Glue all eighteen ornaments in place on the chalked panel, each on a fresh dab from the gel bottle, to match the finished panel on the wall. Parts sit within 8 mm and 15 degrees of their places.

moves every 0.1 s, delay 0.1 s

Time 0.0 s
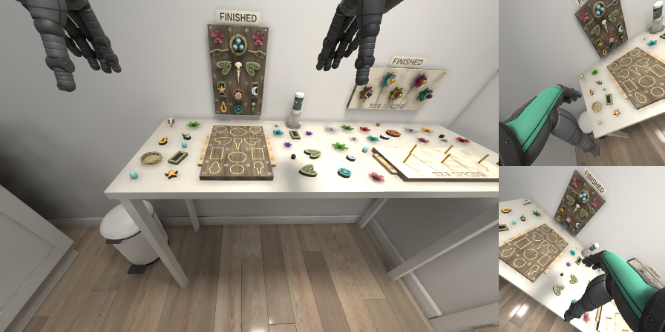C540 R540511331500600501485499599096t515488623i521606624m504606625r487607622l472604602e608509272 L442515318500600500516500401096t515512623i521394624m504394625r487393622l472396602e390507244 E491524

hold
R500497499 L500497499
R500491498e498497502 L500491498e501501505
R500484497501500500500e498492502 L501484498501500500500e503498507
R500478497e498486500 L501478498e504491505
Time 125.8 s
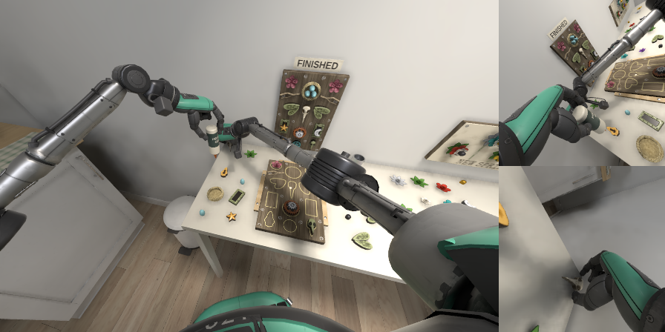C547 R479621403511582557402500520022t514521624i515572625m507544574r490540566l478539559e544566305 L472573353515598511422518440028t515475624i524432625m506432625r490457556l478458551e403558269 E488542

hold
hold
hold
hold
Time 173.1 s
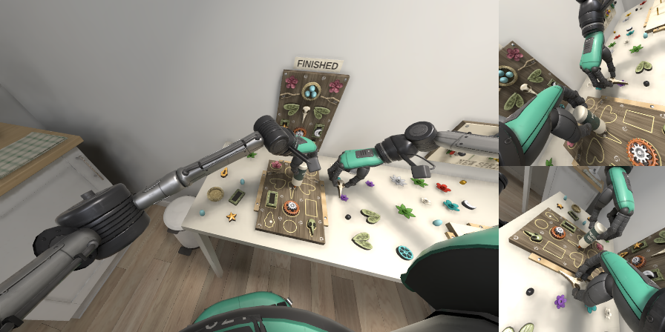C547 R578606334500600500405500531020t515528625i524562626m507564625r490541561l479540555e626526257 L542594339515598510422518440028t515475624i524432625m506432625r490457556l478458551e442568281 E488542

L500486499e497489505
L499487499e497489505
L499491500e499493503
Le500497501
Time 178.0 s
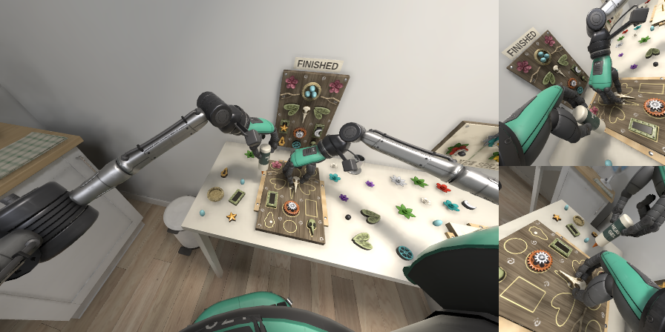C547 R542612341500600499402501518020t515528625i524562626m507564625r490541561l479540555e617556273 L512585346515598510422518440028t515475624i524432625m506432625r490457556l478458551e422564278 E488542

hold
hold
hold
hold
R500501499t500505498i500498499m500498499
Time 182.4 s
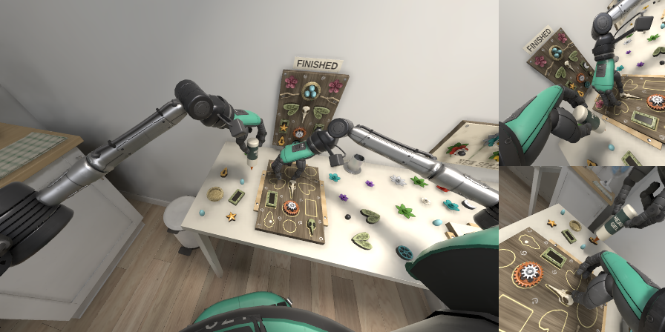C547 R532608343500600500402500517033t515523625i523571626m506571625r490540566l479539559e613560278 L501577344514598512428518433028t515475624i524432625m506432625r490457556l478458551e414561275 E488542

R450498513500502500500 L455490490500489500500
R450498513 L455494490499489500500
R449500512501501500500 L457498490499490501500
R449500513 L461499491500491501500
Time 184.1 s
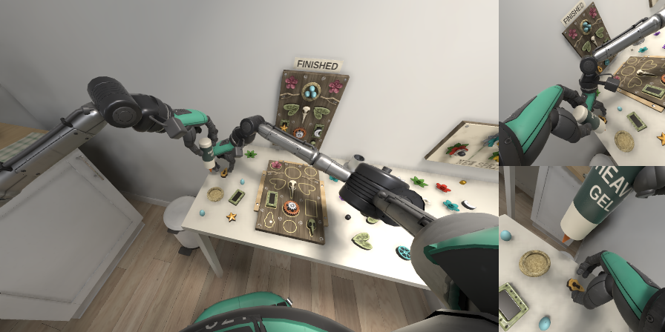C547 R478616357500600500402500522033t515522625i523571626m506571625r490540566l479539559e567572301 L471573338510598515448518417028t515475624i524432625m506432625r490457556l478458551e393560258 E488542

hold
R499501500
R499504500500501500500
R499509500
R500513500
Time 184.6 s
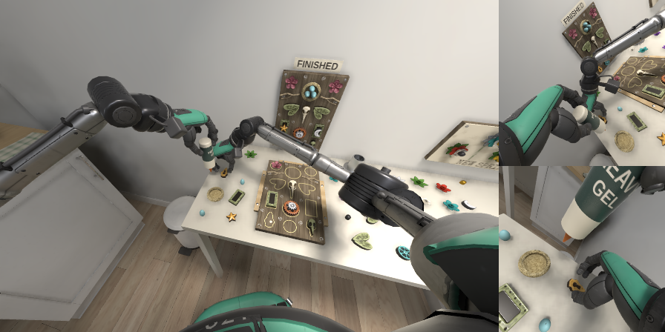C547 R478617357500600500403500523033t515522625i523571626m506571625r490540566l479539559e566573301 L471573338510598515448518417028t515475624i524432625m506432625r490457556l478458551e393560258 E488542

R500511500
R500507500
hold
hold
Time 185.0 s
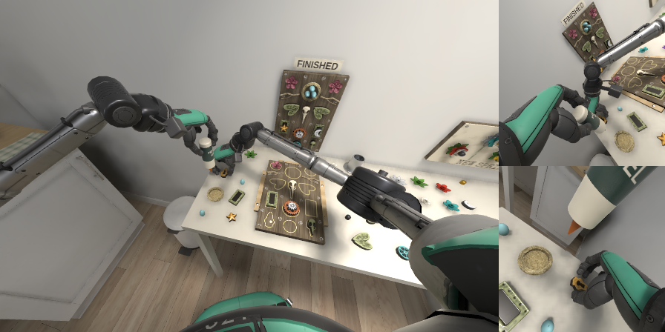C547 R478621357500600500403500523033t515522625i523571626m506571625r490540566l479539559e566574301 L471573338510598515448518417028t515475624i524432625m506432625r490457556l478458551e393560258 E488542

Rt500504500i500495500m500497500
Rt500510500i500490500m500491500
Rt500513500i500488500m500488500
Rt500506500m500492500
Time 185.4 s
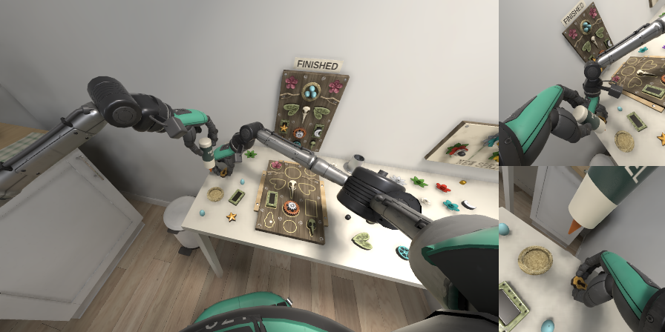C547 R478621357500600500403500523022t515528625i524564626m506566626r490540566l479539559e566574301 L471573338510598515448518417028t515475624i524432625m506432625r490457556l478458551e393560258 E488542

Rt500504498i500497498m500499498
Rt501506498i499497498r500501498l500500498
Rr500500497
Ri499498499l500500497
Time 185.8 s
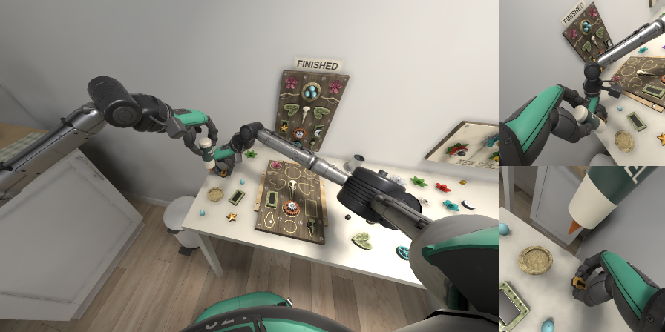C547 R478621357500600500403500523021t515528625i524563626m506565625r490540565l479539558e566574301 L471573338510598515448518417028t515475624i524432625m506432625r490457556l478458551e393560258 E488542

Rm500499500r500500497l500501498
hold
hold
hold
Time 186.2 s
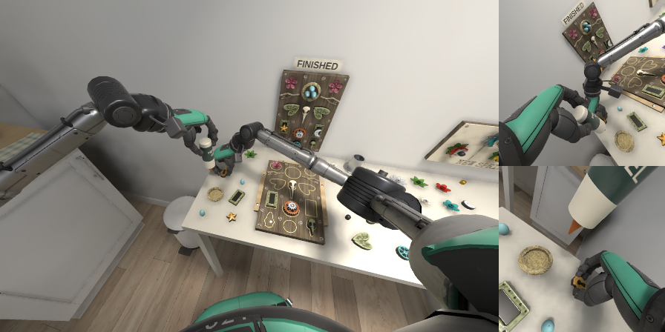C547 R478621357500600500403500523021t515528625i524563626m506566625r490540561l478540556e566574301 L471573338510598515448518417028t515475624i524432625m506432625r490457556l478458551e393560258 E488542

R500493500 L496499499
R501485498 L492499497
R507477490e516492502 L486500494
R515474481 L482500493
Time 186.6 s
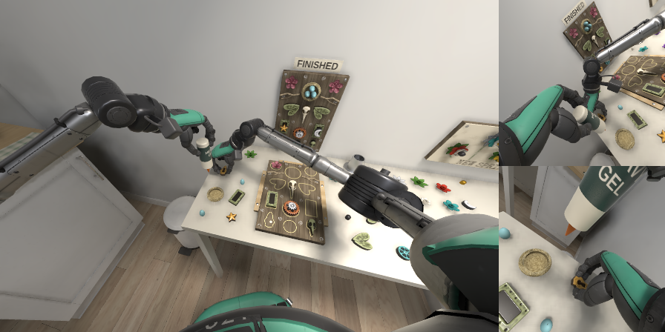C547 R478617356500600500403500523021t515528625i524563626m506566625r490540561l478540556e566573301 L468573337510598515448518417028t515475624i524432625m506432625r490457556l478458551e392559256 E488542

R524480471500501500500 L485499493
R531490462 L490499495
R534496458499501500500
R534499458
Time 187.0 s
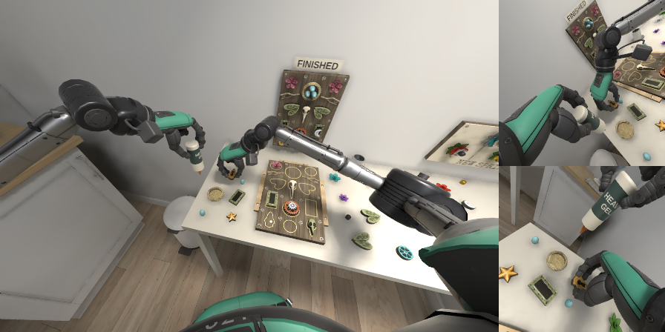C547 R489610343500600501403500524021t515528625i524563626m506566625r490540561l478540556e582572297 L462573334510598515448518417028t515475624i524432625m506432625r490457556l478458551e388559251 E488542

R534500459499501500500 L500499500
R533500459
R533501458499501499500
R533501458
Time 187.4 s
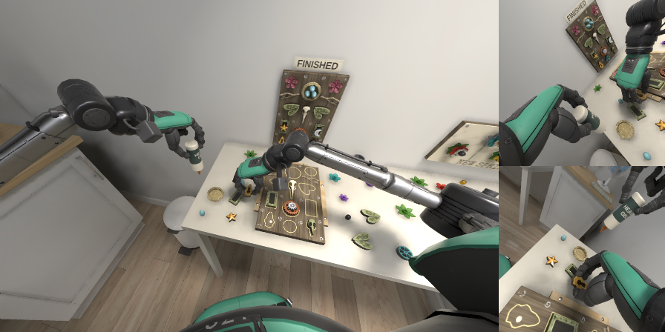C547 R504609326500600501403499526021t515528625i524563626m506566625r490540561l478540556e601569286 L462573334510598515448518417028t515475624i524432625m506432625r490457556l478458551e388558251 E488542

R531503461498501500500
R528505465498501500500
R520507474499501500500
R512507485
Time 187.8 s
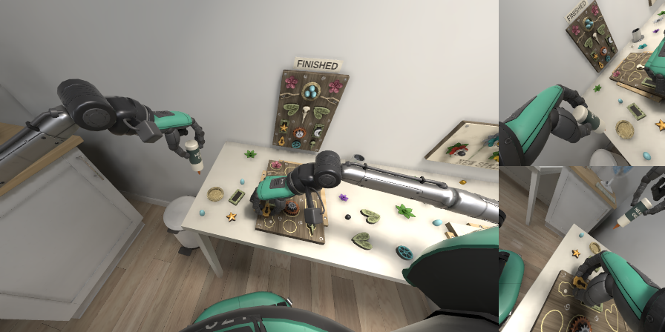C547 R517611310500600500404500527021t515528625i524563626m506566625r490540561l478540556e616558273 L462573334510598515448518417028t515475624i524432625m506432625r490457556l478458551e388558251 E488542

R505504494
hold
R500500500
hold
hold
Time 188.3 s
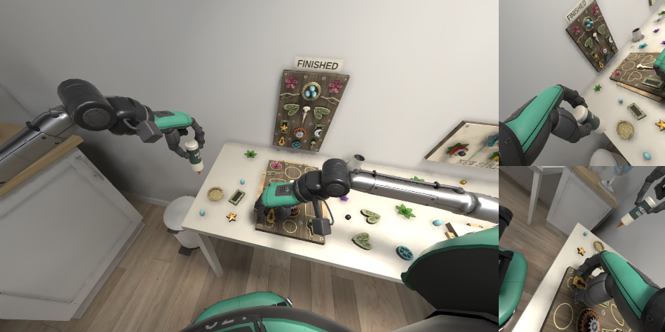C547 R519613307500600500404500527021t515528625i524563626m506566625r490540561l478540556e619554270 L462573334510598515448518417028t515475624i524432625m506432625r490457556l478458551e388558251 E488542

R500502501500499500500t502505499r499501500
R499504502500497500500t501504499
R499506501t501503499
R499508500m500499500r500500501l501499501
R500507500i500498500
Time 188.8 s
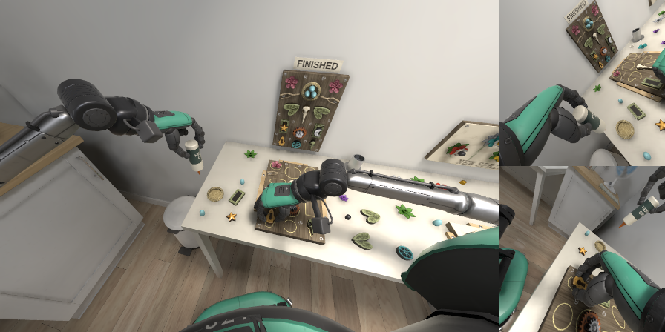C547 R518614308500600500403500525021t515528625i524563626m506565625r490541561l478540556e619556270 L462573334510598515448518417028t515475624i524432625m506432625r490457556l478458551e388558251 E488542

R500505500r500500502
Rl500500501
Rt500503499
hold
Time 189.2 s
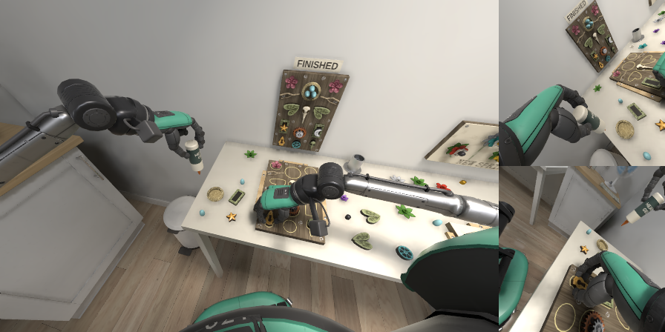C547 R518617308500600500403500525021t515528625i524564626m506566625r490541563l479539557e618557270 L462573334510598515448518417028t515475624i524432625m506432625r490457556l478458551e388558251 E488542

hold
hold
Rr500500501
R500501499
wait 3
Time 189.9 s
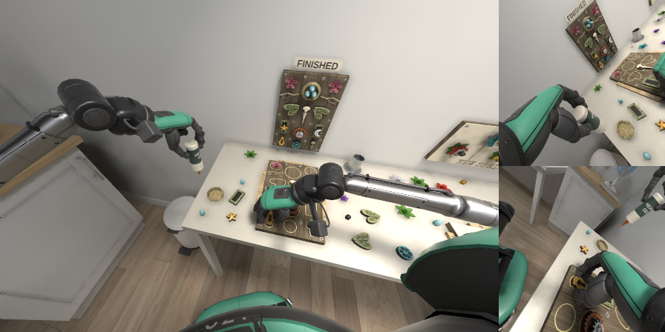C547 R518617307500600500403500525021t515528624i524563626m506566625r490541564l478539557e618557270 L462573334510598515448518417028t515475624i524432625m506432625r490457556l478458551e388558251 E488542

R501501500
hold
hold
R500501500
hold
hold
R500500500
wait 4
R500499500
hold
hold
hold
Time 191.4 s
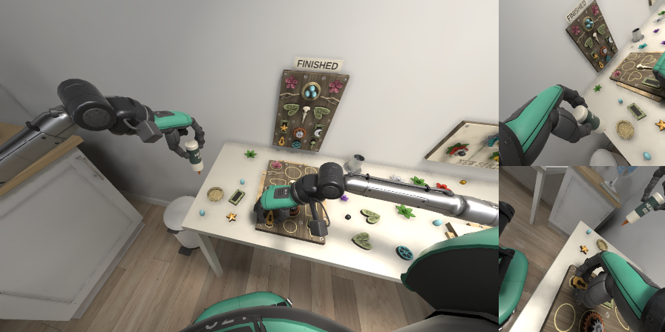C547 R518617308500600500403500525022t515528624i524563626m506566625r490541564l478539557e618557270 L462573334510598515448518417028t515475624i524432625m506432625r490457556l478458551e388558251 E488542

hold
hold
R500499499
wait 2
Rt501502500
Rt500501500i500499500m500499500
Rt500499500i500501500m500501500
Rt500499500i500502500m500502500
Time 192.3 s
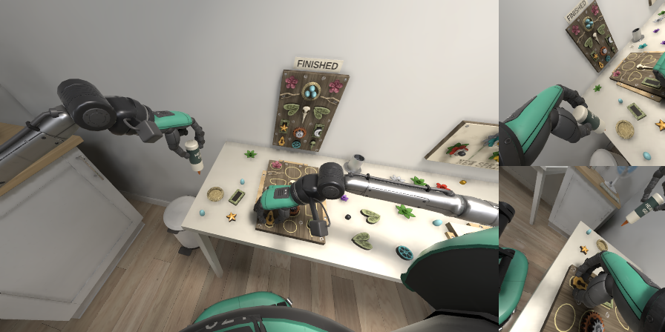C547 R518616307500600500403500525022t515527625i524563626m506565625r490541564l478539557e618556270 L462573334510598515448518417028t515475624i524432625m506432625r490457556l478458551e388558251 E488542

Rt500498500i500502500m500503500
Ri500503500
Rt500499500i500504500m500501500r500500501l500500501
hold
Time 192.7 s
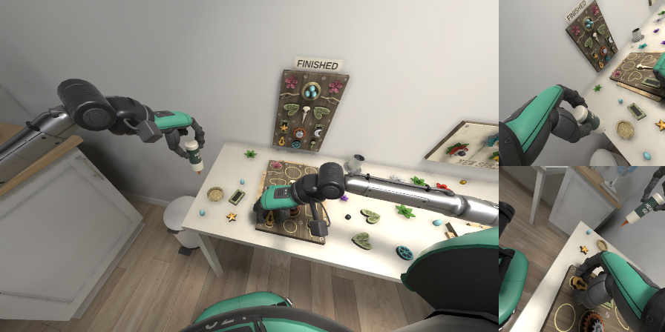C547 R518616307500600500403500525026t515525625i524566626m506568626r490541564l478539557e618556270 L462573334510598515448518417028t515475624i524432625m506432625r490457556l478458551e388558251 E488542

Rt500501500i500501500r500500501l500500501
Rl501500501
Ri500499499r500499501 Lt499491498
hold
hold
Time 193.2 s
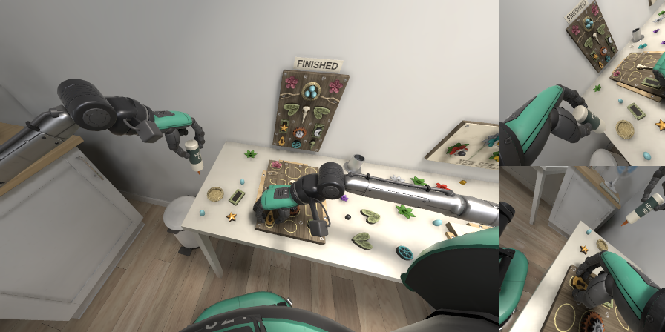C547 R518616307500600500403500525027t515526625i524568626m506568626r490540565l479539559e618556270 L462573334510598515448518417028t515475624i524432625m506432625r490457556l478458551e388558251 E488542

R500495500
R500490500
R500483500
R500479500
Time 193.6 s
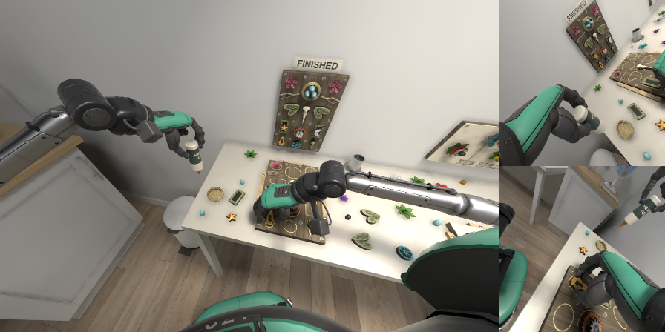C547 R518614307500600500403500525027t515526625i524568625m506568626r490540566l479539559e619556270 L462573334510598515448518417028t514475624i524432625m506431625r490457556l478458551e388558251 E488542

R500482500
R500488499
R501494500 Lt501491498
R501498500
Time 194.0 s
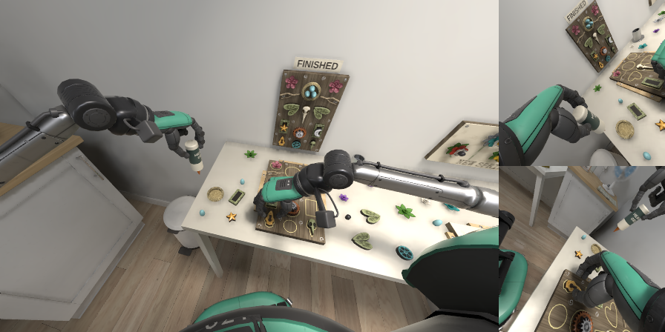C547 R518607307500600500403500525027t515526625i524568625m506568626r490540566l479539559e619553270 L462573334510598515448518417028t514475624i524432625m506431625r490457556l478458551e388558251 E488542

R500499500
hold
B500500499
B498498492
B496495478
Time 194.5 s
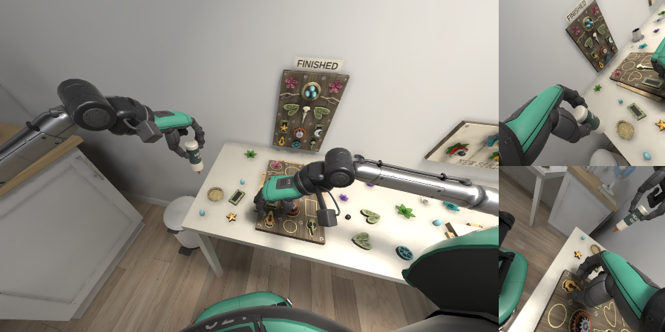C547 R518606308500600500403500525027t515526625i524568625m506568626r490540566l479539559e619553270 L462573334510598515448518417028t515475624i524432625m506432625r490457556l478458551e388558251 E488542

B493491462
B490488449
B487486439
B486486433
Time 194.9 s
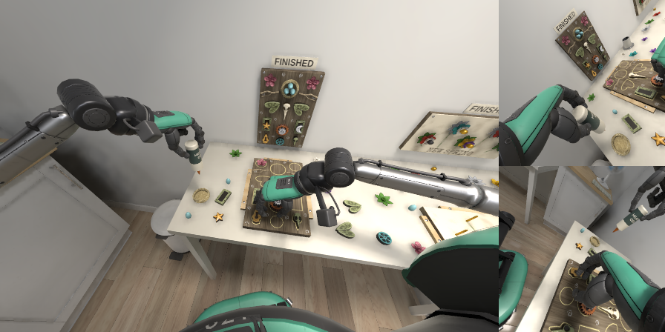C547 R519606307500600500403500525027t515526625i524568625m506568626r490540566l479539559e622553267 L462573334510598515448518417028t515475624i524432625m506432625r490457556l478458551e390558253 E488542

B485485431
B486486433
Lt502491498 B488487439
B490489449
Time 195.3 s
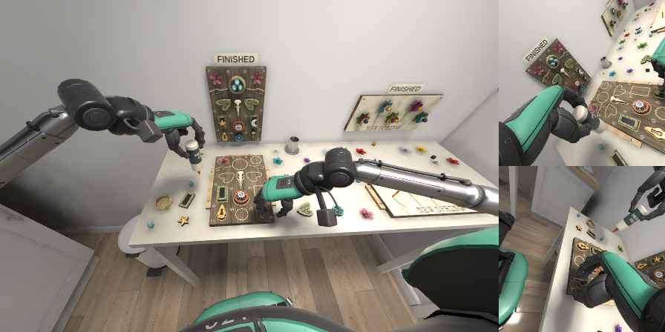C547 R518606308500600500403500525027t515526625i524568625m506568626r490540566l479539559e619553270 L462573334510598515448518417028t515475624i524432625m506432625r490457556l478458551e388558251 E488542

B492491462
B495495477
hold
hold
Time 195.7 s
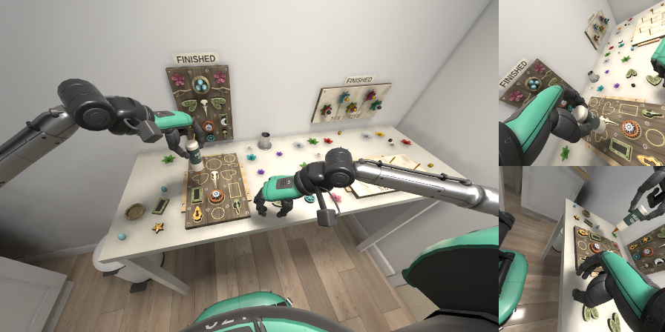C547 R518606308500600500403500525027t515526625i524568625m506568626r490540566l479539559e619553271 L462573334510598515448518417028t516475624i524432625m506432625r490457556l478458551e387558251 E488542

hold
hold
hold
hold
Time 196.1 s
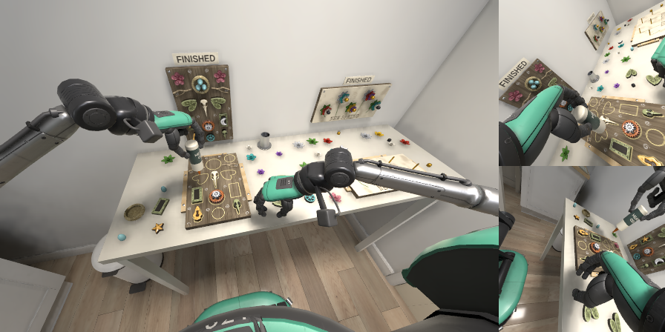C547 R519606307500600500403500525027t515526625i524568625m506568626r490540566l479539559e620553270 L462573334510598515448518417028t516475624i524432625m506432625r490457556l478458551e388558251 E488542

hold
hold
R504500503t500499500i500501500 L503500495
R511500507500499500500t500493500i500507500m500506500 L508500488500499500500
